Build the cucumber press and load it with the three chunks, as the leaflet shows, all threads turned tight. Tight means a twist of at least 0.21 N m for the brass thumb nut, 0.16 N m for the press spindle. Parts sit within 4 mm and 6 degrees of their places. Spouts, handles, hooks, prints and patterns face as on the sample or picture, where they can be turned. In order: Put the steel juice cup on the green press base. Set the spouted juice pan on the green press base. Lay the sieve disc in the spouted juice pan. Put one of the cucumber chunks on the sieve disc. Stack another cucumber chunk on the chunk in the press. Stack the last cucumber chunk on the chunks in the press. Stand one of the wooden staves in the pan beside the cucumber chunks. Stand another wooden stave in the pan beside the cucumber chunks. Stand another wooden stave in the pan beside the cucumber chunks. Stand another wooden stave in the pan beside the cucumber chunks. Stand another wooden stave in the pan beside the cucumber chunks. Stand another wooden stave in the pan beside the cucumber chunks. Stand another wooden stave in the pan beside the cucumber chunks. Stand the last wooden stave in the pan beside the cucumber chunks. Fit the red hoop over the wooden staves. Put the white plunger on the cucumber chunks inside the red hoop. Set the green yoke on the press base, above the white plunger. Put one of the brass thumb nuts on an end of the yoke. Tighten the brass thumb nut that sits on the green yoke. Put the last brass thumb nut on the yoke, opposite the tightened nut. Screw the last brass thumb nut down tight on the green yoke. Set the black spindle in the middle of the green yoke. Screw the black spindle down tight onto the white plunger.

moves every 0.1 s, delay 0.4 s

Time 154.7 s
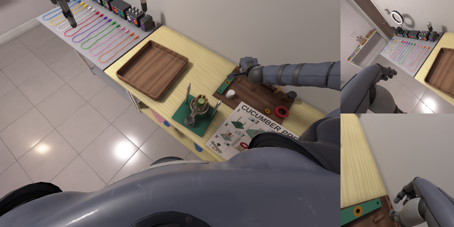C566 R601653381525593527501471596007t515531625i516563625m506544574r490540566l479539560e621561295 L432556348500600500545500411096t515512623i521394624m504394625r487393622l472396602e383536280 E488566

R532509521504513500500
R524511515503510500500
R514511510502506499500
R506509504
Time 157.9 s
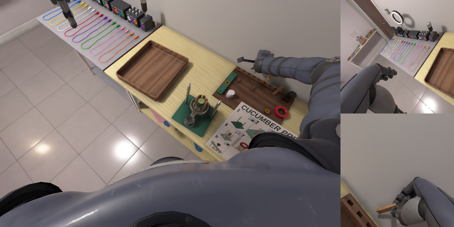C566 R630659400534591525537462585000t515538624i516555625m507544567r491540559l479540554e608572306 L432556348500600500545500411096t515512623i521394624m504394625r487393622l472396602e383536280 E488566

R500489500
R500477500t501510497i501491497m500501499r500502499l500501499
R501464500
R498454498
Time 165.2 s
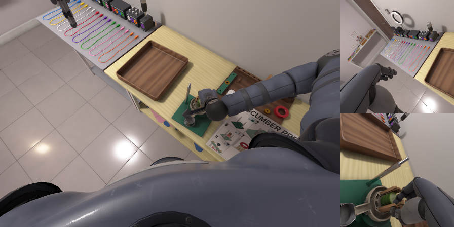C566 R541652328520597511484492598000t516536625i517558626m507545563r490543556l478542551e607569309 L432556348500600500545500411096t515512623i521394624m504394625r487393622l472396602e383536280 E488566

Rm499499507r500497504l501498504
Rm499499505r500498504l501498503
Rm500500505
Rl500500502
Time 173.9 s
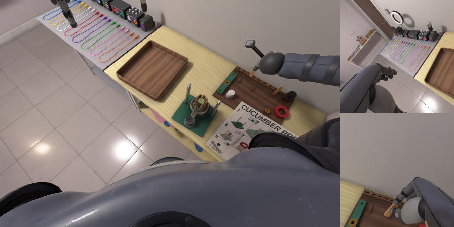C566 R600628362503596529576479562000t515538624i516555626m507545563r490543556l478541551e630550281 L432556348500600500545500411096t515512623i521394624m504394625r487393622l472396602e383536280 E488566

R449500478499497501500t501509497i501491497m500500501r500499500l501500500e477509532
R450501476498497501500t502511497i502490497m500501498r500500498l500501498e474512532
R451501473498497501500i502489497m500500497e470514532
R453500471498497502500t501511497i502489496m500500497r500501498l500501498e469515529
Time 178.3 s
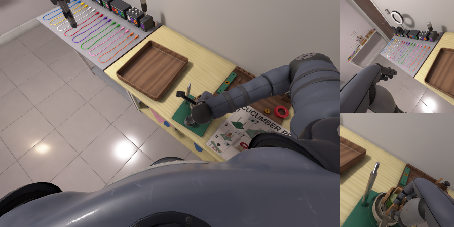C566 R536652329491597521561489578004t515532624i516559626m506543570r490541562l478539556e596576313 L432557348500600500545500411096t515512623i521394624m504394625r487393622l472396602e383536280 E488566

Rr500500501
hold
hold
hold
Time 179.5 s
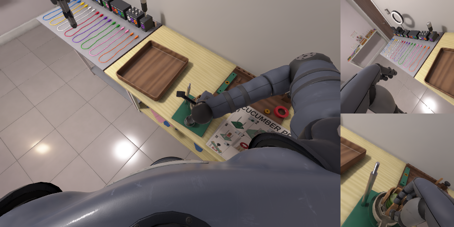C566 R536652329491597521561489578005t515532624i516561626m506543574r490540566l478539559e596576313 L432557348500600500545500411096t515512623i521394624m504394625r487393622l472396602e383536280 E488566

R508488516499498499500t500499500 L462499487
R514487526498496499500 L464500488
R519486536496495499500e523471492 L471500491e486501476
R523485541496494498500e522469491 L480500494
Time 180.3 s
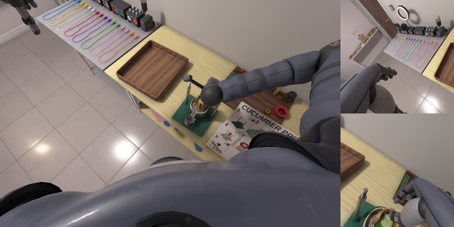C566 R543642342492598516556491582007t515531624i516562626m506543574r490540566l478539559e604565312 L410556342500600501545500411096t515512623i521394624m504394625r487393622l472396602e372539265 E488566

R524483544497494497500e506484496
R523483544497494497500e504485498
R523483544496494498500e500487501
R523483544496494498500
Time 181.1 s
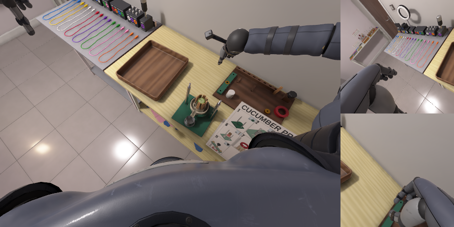C566 R565627381497600503539499592007t515531624i516562626m506543574r490540566l478539559e613548307 L409556341500600501545500411096t515512623i521394624m504394625r487393622l472396602e371539262 E488566

R504497507500499499500
hold
R500499499
R500500499
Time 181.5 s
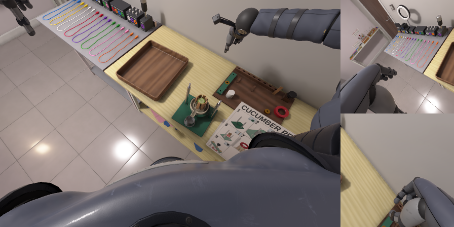C566 R571623391499600500534500594007t515531624i516562626m506543574r490540566l478539559e611547309 L409556341500600500545500411096t515512623i521394624m504394625r487393622l472396602e370539262 E488566

hold
hold
hold
R500501499
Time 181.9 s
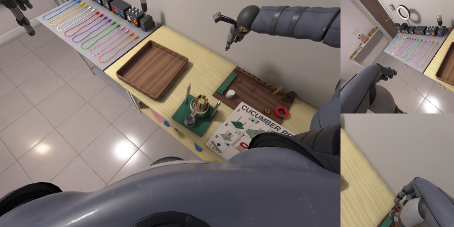C566 R571623393500600500533500594007t515531624i516562626m506543574r490540566l478539559e611546309 L409556341500600500545500411096t515512623i521394624m504394625r487393622l472396602e370539262 E488566

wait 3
B500500495
B500500483
B500500466
R503500500 L503500501 B500500450
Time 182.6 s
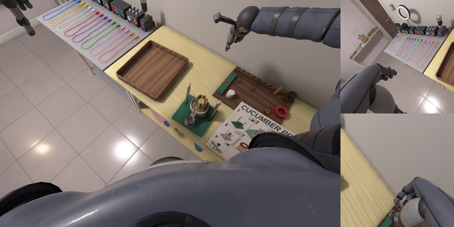C566 R571623392500600500533500594007t515531624i516562626m506543574r490540566l478539559e611547309 L409556341500600500545500411096t515512623i521394624m504394625r487393622l472396602e370539262 E488566

R505501500 B500500438
B500500433
R502500499 L502499500 B500500434
B500500440
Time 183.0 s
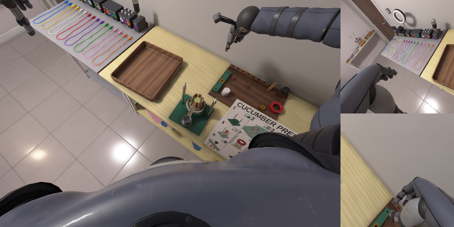C566 R572623392501600500533500594007t515531624i516562626m506543574r490540566l478539559e612547309 L409556341500600501545500411096t515512623i521394624m504394625r487393622l472396602e371539262 E488566

B500500450
B500500466
R498499500 L498500499 B500500484
R496500501 L497500499
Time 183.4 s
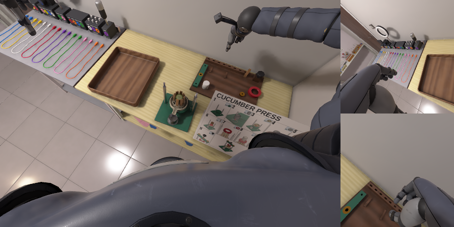C566 R572623392500600500533500594007t515531624i516562626m506543574r490540566l478539559e611547309 L409556341500600500545500411096t515512623i521394624m504394625r487393622l472396602e370539262 E488566

hold
hold
hold
hold
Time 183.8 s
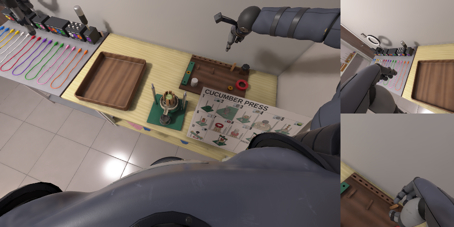C566 R571623392500600500533500594007t515531624i516562626m506543574r490540566l478539559e610547309 L409556341500600500545500411096t515512623i521394624m504394625r487393622l472396602e370539262 E488566

hold
hold
hold
hold
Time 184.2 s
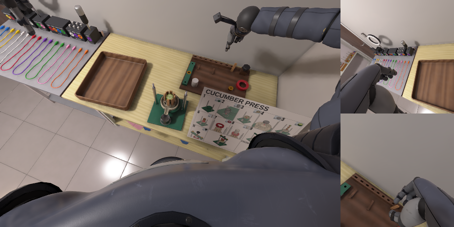C566 R571623392500600500533500594007t515531624i516562626m506543574r490540566l478539559e611547309 L409556341500600500545500411096t515512623i521394624m504394625r487393622l472396602e371539262 E488566

R500503500e500503500 L500503500e500503500
R500510500e500510500 L501510500e500510500
R500518500e500518500 L501518500e500518500
R500524500e500523500 L500524500e500523499
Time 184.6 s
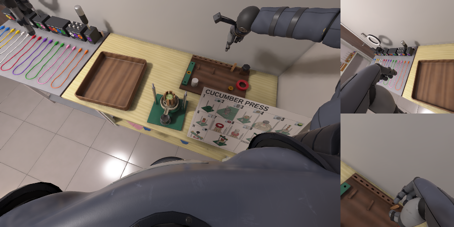C566 R571623392500600500533500594007t515531624i516562626m506543574r490540566l478539559e611547309 L409556341500600500545500411096t515512623i521394624m504394625r487393622l472396602e371539262 E488566

R500528500e499526501 L499528500e499526499
R500524500e499522501 L499524500e499522499
R500518500e500517500 L500517500e500517500
R500517499e500517500 L500517499e500517499
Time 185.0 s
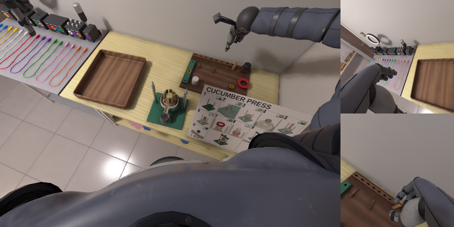C566 R571623392500600500533500594007t515531624i516562626m506543574r490540566l478539559e610545309 L409557341500600500545500411096t515512623i521394624m504394625r487393622l472396602e370538262 E488566

R500520499e500521500 L500520499e500521500
R500519500e500520500 L500518500e500520500
R500517501e501519499 L500516501e501519501
R500512500e501516499 L500513500e501516501
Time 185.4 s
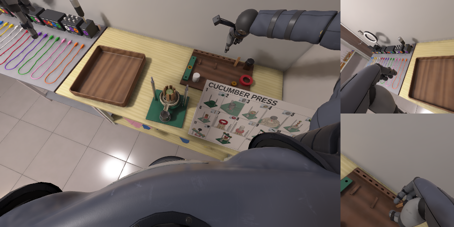C566 R571625392500600500533500594007t515531624i516562626m506543574r490540566l478539559e610547310 L409558341500600500545500411096t515512623i521394624m504394625r487393622l472396602e370540262 E488566

hold
hold
R500500499
hold
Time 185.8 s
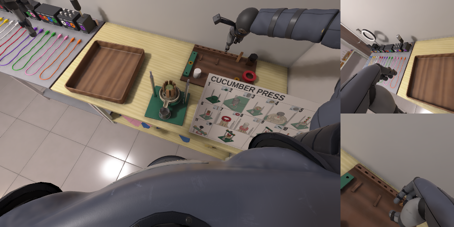C566 R571623392500600500533500594007t515531624i516562626m506543574r490540566l478539559e611546309 L409556341500600500545500411096t515512623i521394624m504394625r487393622l472396602e371539262 E488566

hold
R502497501
R506495503
R515497506
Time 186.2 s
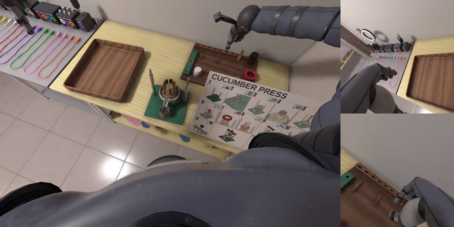C566 R571622392500600500533500594007t515531624i516562626m506543574r490540566l478539559e611546309 L409556341500600501545500411096t515512623i521394624m504394625r487393622l472396602e370538262 E488566

R524503510
R534509514500499500500
R539515517
R541518518
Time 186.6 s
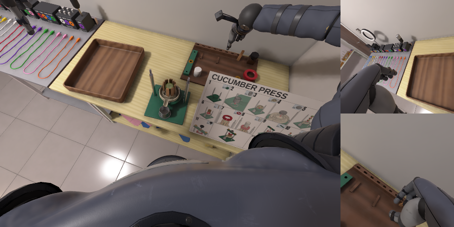C566 R574621394500600500533500594007t515531624i516562626m506543574r490540566l478539559e612546309 L409556341500600500545500411096t515512623i521394624m504394625r487393622l472396602e371538262 E488566

R540519517e495509505
R535519515e493508506
R528519512501499500500e492509507
R518517507e494511505
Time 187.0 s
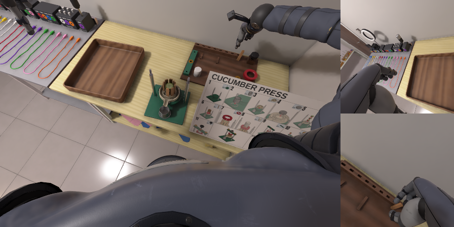C566 R590627400500600500532500595007t515531624i516562626m506543574r490540566l478539559e612549308 L409556341500600500545500411096t515512623i521394624m504394625r487393622l472396602e370538262 E488566

R508512504e495507504
Re498505502
R500501500
hold
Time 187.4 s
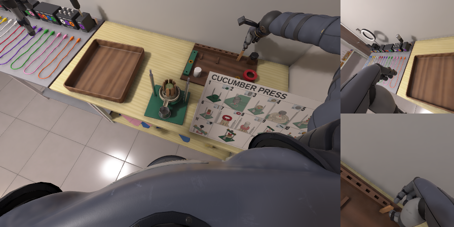C566 R601635405500600500531500595007t515531624i516562626m506543574r490540566l478539559e610552310 L409556341500600500545500411096t515512623i521394624m504394625r487393622l472396602e370539262 E488566

R500500500
R500501500
R501506500
R501510500
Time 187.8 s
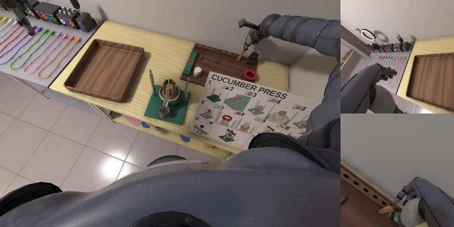C566 R602637406500600501531500595007t515531624i516562626m506543574r490540566l478539559e609555311 L409556341500600500545500411096t515512623i521394624m504394625r487393622l472396602e370539262 E488566

R501513500500501500500
R500512500
R500507500
hold
R500500500
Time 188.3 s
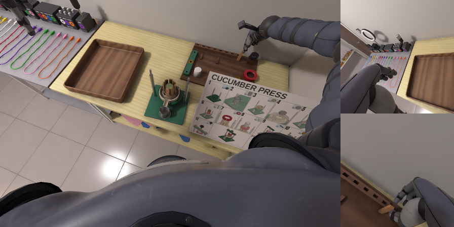C566 R603640406500600501532500595007t515531624i516562626m506543574r490540566l478539559e607557311 L409556341500600500545500411096t515512623i521394624m504394625r487393622l472396602e370539262 E488566

Rt500504500i500495500
Rt500505500
Rt500505500i500494500
Ri500498500
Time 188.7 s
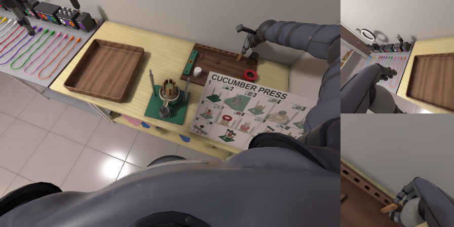C566 R603642406500600501532500595007t515531624i516562626m506543574r490540566l478539559e607558312 L409556341500600500545500411096t515512623i521394624m504394625r487393622l472396602e370539262 E488566

Rt500504499i501494498r500500499
Rt501509497i502490496m500500497r500500497l501500498
Rt501512496i502488496
R500496500m500500497r500500497l501500497
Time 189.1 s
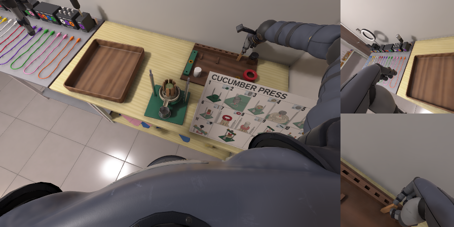C566 R603642406500600501532500595000t515536624i516557626m506543574r490540566l478539559e607558312 L409556341500600500545500411096t515512623i521394624m504394625r487393622l472396602e370539262 E488566

R500492500m500500497r500500497
R500487499m500500497r500500497l501500498
R500485499i502490496m500500497r500500497l500500498
R500486500t501509497m500500497r500500497l500500498
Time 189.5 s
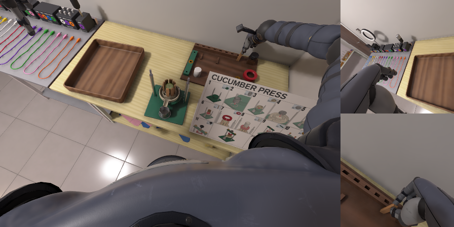C566 R603642406500600501532500595000t515537624i516554625m506543571r490540563l479539557e607557312 L409556341500600500545500411096t515512623i521394624m504394625r487393622l472396602e370539262 E488566

R500490500i501491497m500500497l500500498
R501494500t501510497i501491497m500500497r500501497l500501498
R500498500m500500497l500501498
Rm500501498
